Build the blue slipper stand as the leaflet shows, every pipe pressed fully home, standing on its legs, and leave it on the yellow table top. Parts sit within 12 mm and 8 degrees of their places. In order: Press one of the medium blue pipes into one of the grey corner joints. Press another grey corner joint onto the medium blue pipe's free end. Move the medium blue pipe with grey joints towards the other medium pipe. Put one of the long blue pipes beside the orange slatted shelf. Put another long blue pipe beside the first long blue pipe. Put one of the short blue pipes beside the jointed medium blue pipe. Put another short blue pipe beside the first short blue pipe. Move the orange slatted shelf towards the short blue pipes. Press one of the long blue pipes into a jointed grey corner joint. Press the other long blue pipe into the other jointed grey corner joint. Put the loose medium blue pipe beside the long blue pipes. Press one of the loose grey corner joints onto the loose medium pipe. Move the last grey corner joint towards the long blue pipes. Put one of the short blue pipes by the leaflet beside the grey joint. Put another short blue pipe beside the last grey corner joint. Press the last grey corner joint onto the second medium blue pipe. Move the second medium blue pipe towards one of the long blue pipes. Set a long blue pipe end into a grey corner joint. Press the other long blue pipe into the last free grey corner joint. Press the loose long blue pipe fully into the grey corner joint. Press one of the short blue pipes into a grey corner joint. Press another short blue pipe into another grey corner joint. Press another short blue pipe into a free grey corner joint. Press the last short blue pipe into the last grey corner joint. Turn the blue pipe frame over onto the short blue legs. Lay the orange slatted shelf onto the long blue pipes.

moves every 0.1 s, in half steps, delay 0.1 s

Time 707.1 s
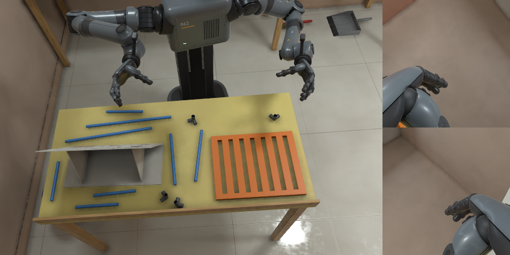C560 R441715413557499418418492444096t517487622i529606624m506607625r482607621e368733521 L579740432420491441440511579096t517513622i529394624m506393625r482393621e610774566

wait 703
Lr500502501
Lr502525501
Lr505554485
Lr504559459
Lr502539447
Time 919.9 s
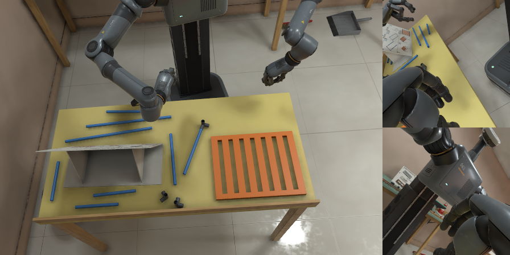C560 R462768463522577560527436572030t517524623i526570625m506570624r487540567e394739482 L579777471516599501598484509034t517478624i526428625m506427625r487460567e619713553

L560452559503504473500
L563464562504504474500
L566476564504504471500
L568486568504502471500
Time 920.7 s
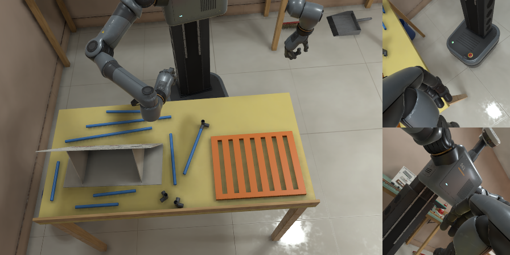C560 R462768463522577560527436572030t517524623i526570625m506570624r487540567e394739482 L607767498554584501584446503034t517478624i526428625m506427625r487460567e611682576

L523500523501500490500
L512500511
hold
L500500500
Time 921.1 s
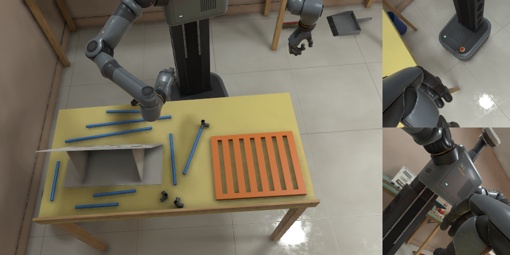C560 R462768463522577560527436572030t517524623i526570625m506570624r487540567e394739482 L610767501557582502582443503034t517478624i526428625m506427625r487460567e608679578

hold
Rt500499500m500501500
R496494499500504500500 L492506503501500501500
R491488498500508500500 L482514508504498504500
R481478494500516500500 L465526515509496508500
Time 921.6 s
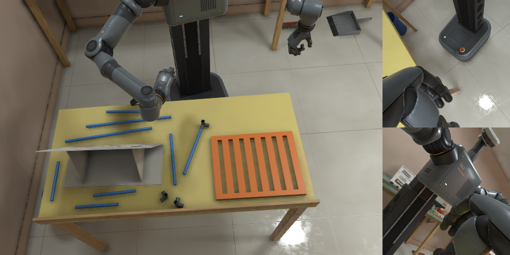C560 R461766463523577560529436571031t517523623i526570625m506571624r487540567e393738483 L608769502556583503583444502034t517478624i526428625m506427625r487460567e609680577

R474468493501524499500 L450538520511494512500
R467458492501530499500i500501500 L438548528512492516500
R461452489501534499500 L430556531514492518500
R461450489501536499500 L425558533515492516500
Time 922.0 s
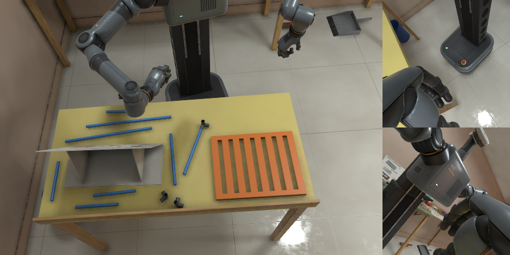C560 R455758461536576553543436563031t517523623i526571625m506571624r487540567e384731490 L595779507547587514588453502034t517478624i526428625m506427625r487460567e613686574

R461452489501536499500e456442544 L427558531517490517500
R461452489501536499500e462446546 L430560531515490519500
R464450489503536497500e466478556 L432564531514492518500
R463450491503536497500e472504558 L435570528511492518500
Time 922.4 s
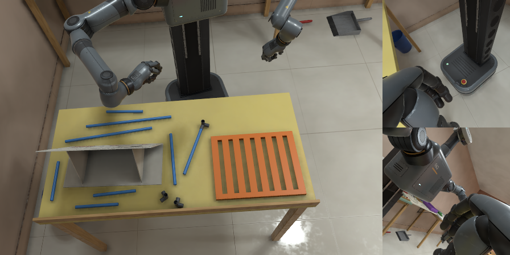C560 R448747458550576542557435549031t517523623i526571625m506571624r487540567e375721501 L579792514534590527593464503034t517478624i526428625m506427625r487460567e617698570

R460452491503536497500e475514561 L439576526509492516500
R460452491501534499500e479512556 L442578526509494516500
R463452491501534499500e482512556 L445580526509494516500
R463452491501536499500e486520555 L446580524509494514500
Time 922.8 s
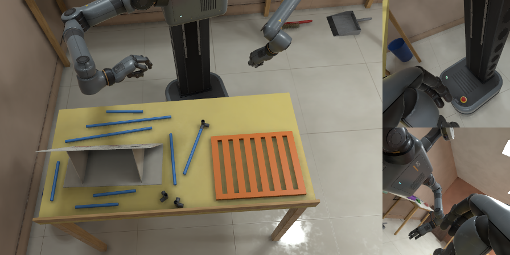C560 R440737455560575528568434532031t517523623i526571625m506571624r487540567e370724514 L566809520521591536597475506034t517478624i526428625m506427625r487460567e619715567

R463452491501536499500e492534551 L446580524509494514500
R461456492501536499500e497542546 L445580526508494515500
R463462491501534499500e500540543 L446576524508492515500
R464468492501534499500e504540538 L450572523508494512500
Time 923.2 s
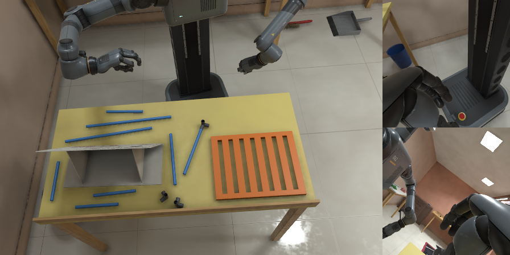C560 R432727453566574511573433512031t517523623i526571625m506571624r487540567e369731524 L554826526509590543598485509034t517478624i526428625m506427625r487460567e617732565

R464472492500534497500e506540538 L459560519506494511500
R464476492500536497500e509540535 L471542514503496508500
R464476492500536497500e512542532 L482526508500498506500
R464476492499536499500e512536529 L492512503
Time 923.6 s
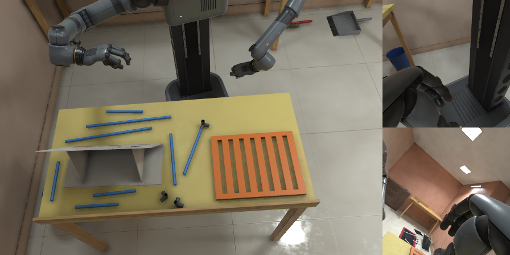C560 R425721450568573493572431493031t517523623i526571625m506571624r487540567e370740532 L547836529502589546599491512034t517478624i526428625m506427625r487460567e614742564

R465476491499536499500e507522531
R467474492500536497500 L500500500500500500500
R467474492500534497500
R467476492499534499500
